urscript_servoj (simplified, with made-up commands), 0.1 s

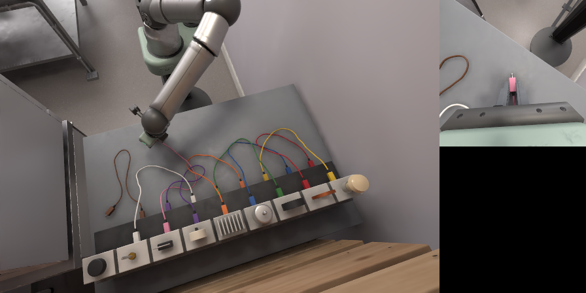R joints -38 60 -69 109 42 62 92, 466 -133 19, -26 -21 -94, -64 77 0, 13. Torso joints 470. Camera 873 6 804, -35 10 -93, 29 96 0
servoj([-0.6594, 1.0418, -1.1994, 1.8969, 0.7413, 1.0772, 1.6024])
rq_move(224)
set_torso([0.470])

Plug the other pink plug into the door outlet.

servoj([-0.6592, 1.0290, -1.1999, 1.8990, 0.7273, 1.0620, 1.5661])
rq_move(254)
